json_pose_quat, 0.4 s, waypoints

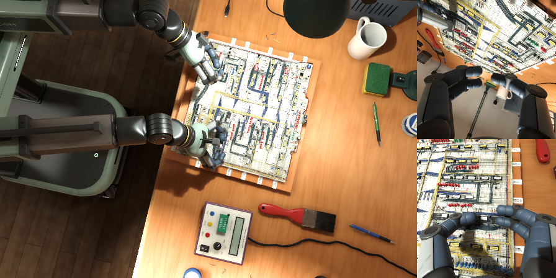R 748 26 44, 64 7 -76, 5 -100 -4, 31, tips 0 -25 130, 12 23 130, -12 23 133. L 695 207 155, 64 -13 -76, -23 91 -35, 13, tips 0 16 130, 12 -14 131, -12 -14 131. Camera 742 -118 1010, -4 16 -99, 98 21 0
{"right": {"position": [0.748, 0.026, 0.044], "rotation": [0.029, -0.939, -0.018, -0.342], "gripper": 0.031, "thumb": [0.000, -0.025, 0.130], "index": [0.012, 0.023, 0.130], "middle": [-0.012, 0.023, 0.133]}, "left": {"position": [0.695, 0.207, 0.155], "rotation": [0.323, -0.171, 0.921, -0.132], "gripper": 0.013, "thumb": [0.000, 0.016, 0.130], "index": [0.012, -0.014, 0.131], "middle": [-0.012, -0.014, 0.131]}}

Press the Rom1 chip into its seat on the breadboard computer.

{"right": {"position": [0.746, 0.021, 0.075], "rotation": [0.029, -0.938, -0.016, -0.346], "gripper": 0.067, "thumb": [0.000, -0.039, 0.137], "index": [0.012, 0.038, 0.138], "middle": [-0.012, 0.050, 0.142]}, "left": {"thumb": [0.000, 0.015, 0.130], "middle": [-0.012, -0.015, 0.131]}}
